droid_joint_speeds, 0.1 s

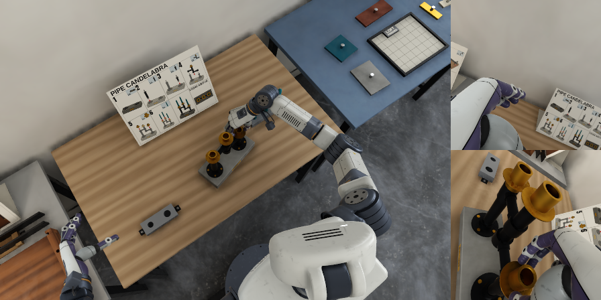R joints 33 35 -30 78 74 -73 -57, 574 -231 180, 0 0 -100, 35 94 0, 38, tips 15 20 124, 24 73 125, 7 73 125, -10 40 66, -21 39 60. L joints -1 49 38 130 76 -76 66, 459 342 531, 39 -76 -52, -89 -45 0, 96, tips 15 12 123, 21 -106 124, 4 -106 125, -13 -107 122, -28 -104 102. Torso joints 910. Base. Camera 147 131 1435, 29 -20 -93, -60 -80 -2

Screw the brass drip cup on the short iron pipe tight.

[0.37, -0.14, -0.19, -0.57, 0.42, -0.51, -1.18, 0.61, 0.000, 0.000, 0.000, 0.000, 0.000, 0.000, 0.000, 0.000, 0.000, 0.000, 0.000, 0.000, 0.000, 0.000, 0.000, 0.00, 0.00, -0.01, -0.01, 0.00, 0.00, -0.01, 0.00, 0.000, 0.000, 0.000, 0.000, 0.000, 0.000, 0.000, 0.000, 0.000, 0.000, 0.000, 0.000, 0.000, 0.000, 0.000, 0.001, 0.000, 0.000, 0.00]
